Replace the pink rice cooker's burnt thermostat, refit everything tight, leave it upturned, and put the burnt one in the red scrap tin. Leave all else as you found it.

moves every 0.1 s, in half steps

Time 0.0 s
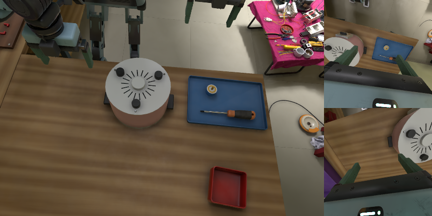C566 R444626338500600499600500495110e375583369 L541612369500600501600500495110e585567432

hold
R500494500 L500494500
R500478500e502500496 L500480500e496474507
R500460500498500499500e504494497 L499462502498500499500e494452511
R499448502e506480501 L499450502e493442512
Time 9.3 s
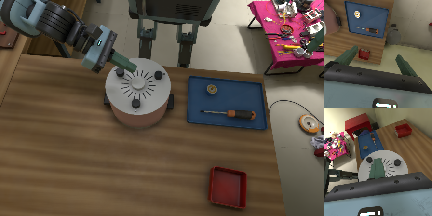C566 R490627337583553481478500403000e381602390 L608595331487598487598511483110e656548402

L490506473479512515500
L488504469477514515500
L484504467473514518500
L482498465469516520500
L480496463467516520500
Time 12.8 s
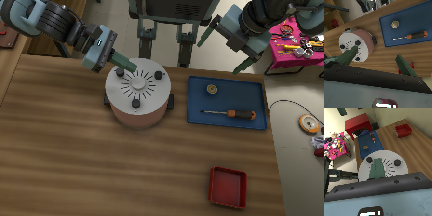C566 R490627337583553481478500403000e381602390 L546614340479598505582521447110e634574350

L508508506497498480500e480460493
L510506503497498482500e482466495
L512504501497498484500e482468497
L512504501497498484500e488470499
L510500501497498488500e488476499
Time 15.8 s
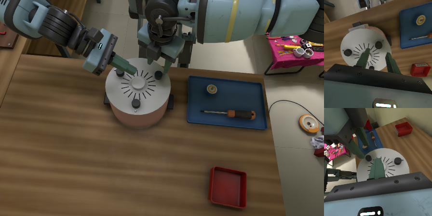C566 R490631337583553481478500403000e381603391 L507634345500600501586501449046e583565333

R502552502502498500500 L504552504
R500558502 L504560506
R500550500 L502552504
R500540500 L502538502
R500532502 L500520500
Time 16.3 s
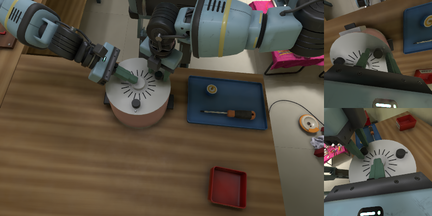C566 R490643337583552482479500402000e382609392 L508647346500600501586501449046e582573332

R500528502
R498532502
hold
L500500496500500500460
L500500496500500500460
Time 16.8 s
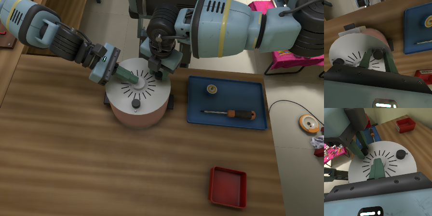C566 R491643337585550481478499402000e382609392 L508648346499600501586501449029e582573332

L500500498500500500464
hold
L498494498
L498488498
L498478498
L498466498
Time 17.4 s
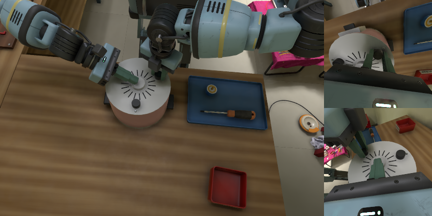C566 R491643337585550481478499402000e382610392 L508647346499600501586501449025e582573332

L500462498e500468506
L500470498e502478504
L500476496e504488502
Le500492502
L500498498
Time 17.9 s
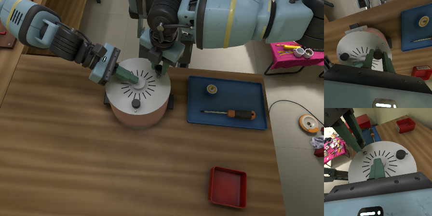C566 R491643337585550481478499402000e382610392 L508639346499600500586501449025e583568333

hold
hold
hold
hold
L498502494
hold
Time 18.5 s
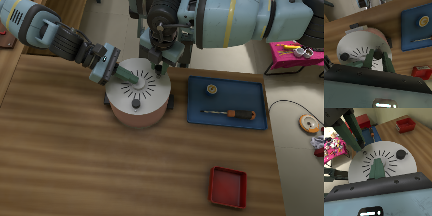C566 R491643337585550481478499402000e382610392 L508639345499600500586501449025e583568333

hold
hold
L514500497
L534500496
L562500496
L586502497
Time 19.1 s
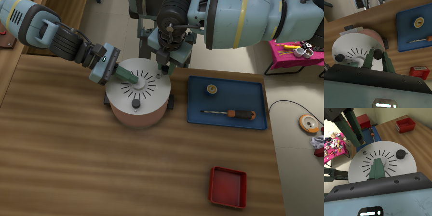C566 R490643337585550481478499402000e382610392 L515639345499600500586501449025e590568333

L600502496
L602500496500500498500e604494528
L604500496e606492538
L604502496
L606502498
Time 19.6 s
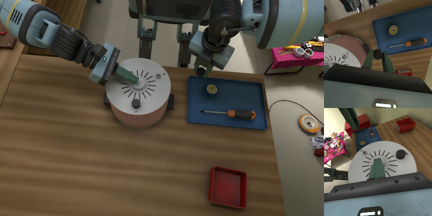C566 R490643337585550481478499402000e382609392 L544639345499600500586501449025e620568342

L606502498
L602504496
L596508496
L582522497e566520566
L570540496e549526555
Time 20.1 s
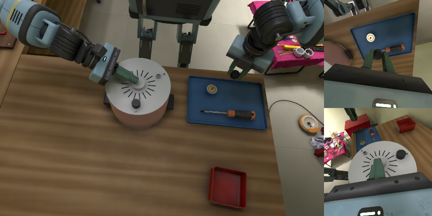C566 R491643337585550481478499402000e382609392 L571642345499600500586501449025e646573361

L550556495e534530538
L532572496
L516588495
L506598496
L500598498
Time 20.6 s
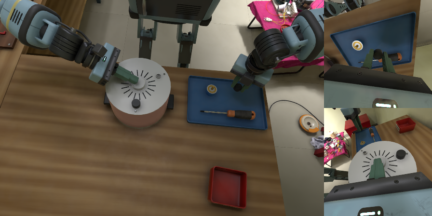C566 R491643337585550481478499402000e382610392 L579663345500600501586500449025e650584365

L498590498e483534479
L498568498
L500544498
L500530498
L500520496
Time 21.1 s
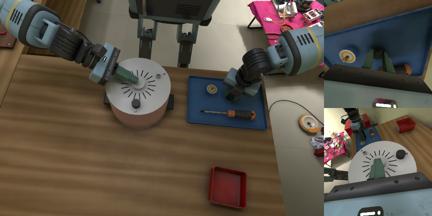C566 R491643337585550481478499402000e382610392 L579679345500600500586500449025e647591362

L500512498
hold
hold
L500504498
L500500498500500500521
hold
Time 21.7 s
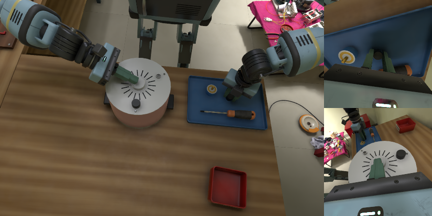C566 R491643337585550481478499402000e382610392 L579680345499600500586501449028e647591362

hold
hold
L498496496
L498484498
L498466498
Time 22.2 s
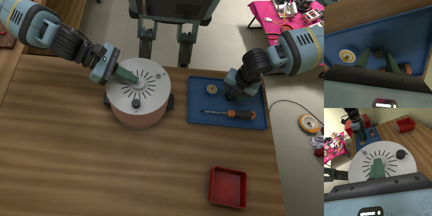C566 R491643337585550481478499402000e382610392 L579678345499600500586500449046e647590362

L500436500
L500410500e513456517
L500398500
L498394498
L492400496
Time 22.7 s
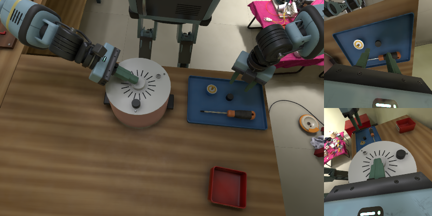C566 R491643337585550481478499402000e382610392 L579654345499600500586500449046e651580367

L480410493
L461430486e468456468
L443452479
L420472473
L404488470
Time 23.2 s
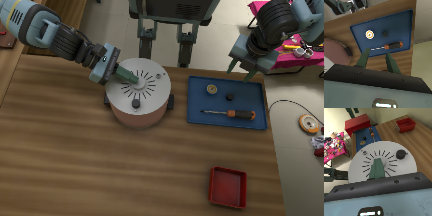C566 R491643337585550481478499402000e382610392 L567636341500600500586500449046e641570357

L396498468
L394500466e398488430
L394500466e398486442
L394502466e395494450
L394502466e395500458
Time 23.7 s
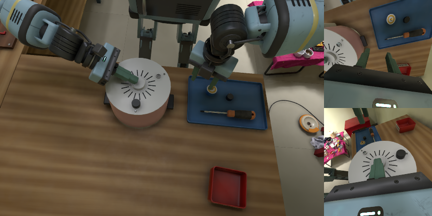C566 R491643337584550481478499402000e382609392 L537636333500600500586500449046e613566339

L396502468e396506466
L394498466e398500476
L394502466
L394502466
L396502466
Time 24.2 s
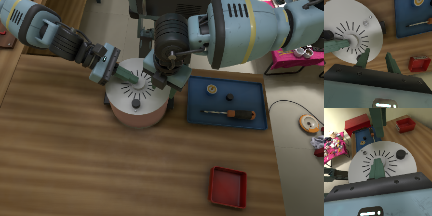C566 R491643337585550481478499402000e382610392 L508636324500600500586500449046e584568333

L410502469
L426504474500500500500e424508507
L453510481
L477514489
L494512494
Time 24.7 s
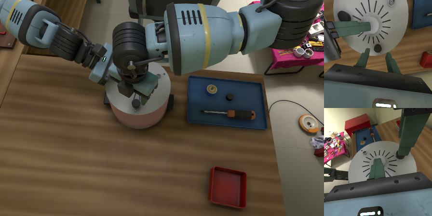C566 R490643337585550481478499402000e382610392 L491637319500600500586500449046e566571334

hold
hold
hold
L500520496
R496534502 L500538496
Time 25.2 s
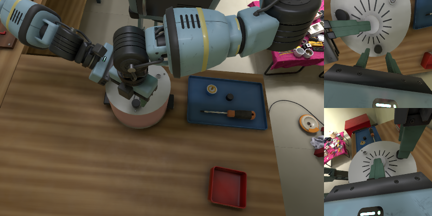C566 R491643337585550481478499402000e382610392 L491641319500600500586500449046e566572333

L500546496
L500542496
L500526496
L498510498
L498502498
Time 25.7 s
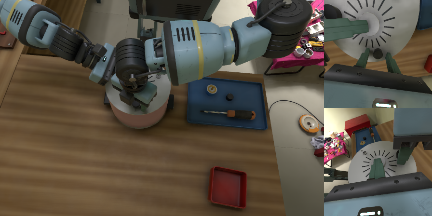C566 R491643337585550480478499402000e382610392 L491647319500600500586500449046e565577333

hold
L500502498500500500460
L500502498500500500460
L500502496500500500460
L500500496500500500468
hold
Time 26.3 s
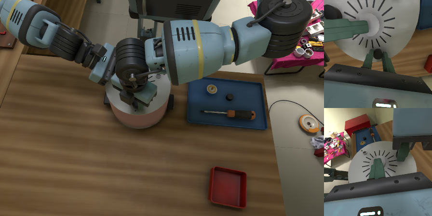C566 R490643337585550480478499402000e382610392 L491648319500600500586500449025e565577333

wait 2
L500494496
L500486496
L500474496
L500462496
L500472500e500482502
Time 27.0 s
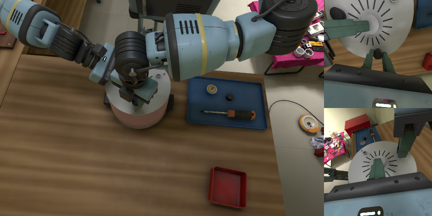C566 R491643337585550480478499402000e382610392 L491642319500600500586500449025e566575333

L498474498e502478504
L498484498
L498496498502500500500
hold
L500502496
hold
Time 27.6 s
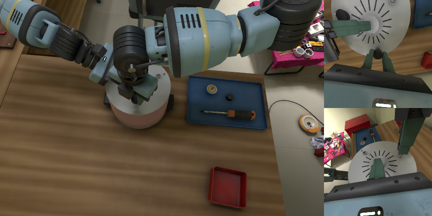C566 R491643337585550480478499402000e382609392 L491639319500600500586500449025e566572334

hold
L514502493
R496532502 L531502488
R492520504 L559502482
R486504505 L583502477
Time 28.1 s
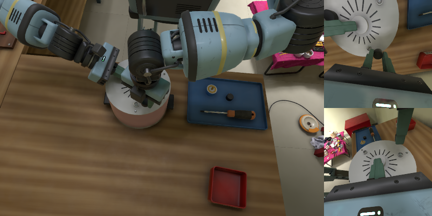C566 R489643337584551481478500402000e382609393 L501639316500600500586500449025e573572332

R480482505506500508500 L597500474e590488499
R478458503504500506540 L601500474
R478448505498498506540 L599504476
R480458507494494508540 L595514476
R486474507487484515533 L581526479
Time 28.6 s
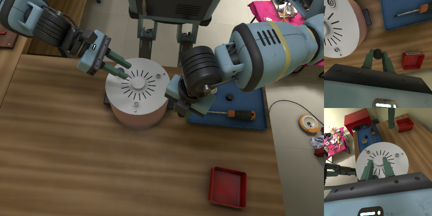C566 R484633339581556483482497402035e379603395 L528640309500600500586500449025e598572333

R488488507477474523500 L565542482e549516509
R492500506468464530500 L545560487
R492506508462458534500 L530574492
R494510508460456538500e510488465 L516592495
R494508506462456538500 L506600498
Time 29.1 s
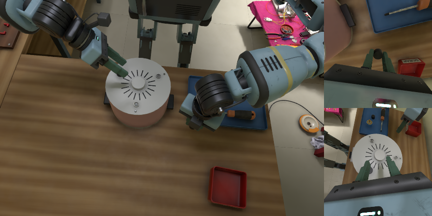C566 R482633341565575488524465409046e381600389 L537660307500600501586500449025e606580334

R492508508466450536500 L500602500e486550495
R493508510472444534500 L500592500e484544497
R493508510476444534500 L500568500
R492506508476444534500 L500546500
R491506509476442534500 L500530500
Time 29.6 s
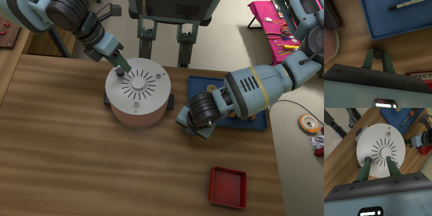C566 R480634343542591494576462447046e387598378 L537679307500600501586500449025e602592334

R491506509480442533500 L500520500
R492504508486440531500 L500512502
R492504508492436529500
R491506509496436528500
R491504509496436530500e536482458
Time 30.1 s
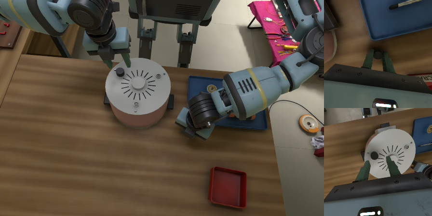C566 R477636346515599501599485505046e395595366 L537681307500600500586500449025e602593334

R492502506498442528500e536480460
R494502504497450522500e528486470
R494508502499466514500
R496512502498482508500
hold
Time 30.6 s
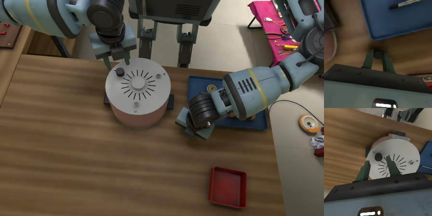C566 R476637347499600502592500538046e401593359 L537681307500600500586500449025e602593334

hold
hold
L500504500
L500502500500500500521
hold
hold
